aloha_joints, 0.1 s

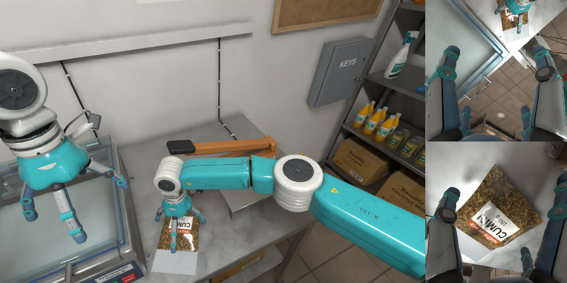R joints 93 4 -81 46 -86 82 -3, 516 53 41, 0 0 -100, -48 -88 0, 126, tips 0 -73 123, 96 0 108, 0 72 123, -96 0 108. L joints 114 61 -77 88 -62 105 -35, 450 220 344, 0 0 -100, 0 -100 0, 126, tips 0 73 123, 73 0 123, 0 -73 123, -73 0 123. Torso joints 426. Camera 157 98 654, 70 -31 -65, -42 -91 -2
[1.989, 1.068, -1.338, 1.539, -1.079, 1.828, -0.607, 1.00, 0.000, 0.073, 0.123, 0.073, 0.000, 0.123, 0.000, -0.073, 0.123, -0.073, 0.000, 0.123, 1.621, 0.071, -1.420, 0.796, -1.501, 1.433, -0.045, 1.00, 0.000, -0.073, 0.123, 0.096, 0.000, 0.108, 0.000, 0.072, 0.123, -0.096, 0.000, 0.108, 0.426]

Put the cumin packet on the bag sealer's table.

[1.989, 1.068, -1.338, 1.539, -1.079, 1.828, -0.607, 1.00, 0.000, 0.073, 0.123, 0.073, 0.000, 0.123, 0.000, -0.073, 0.123, -0.073, 0.000, 0.123, 1.611, 0.065, -1.425, 0.790, -1.506, 1.423, -0.048, 1.00, 0.000, -0.073, 0.123, 0.097, 0.000, 0.108, 0.000, 0.072, 0.123, -0.097, 0.000, 0.108, 0.426]
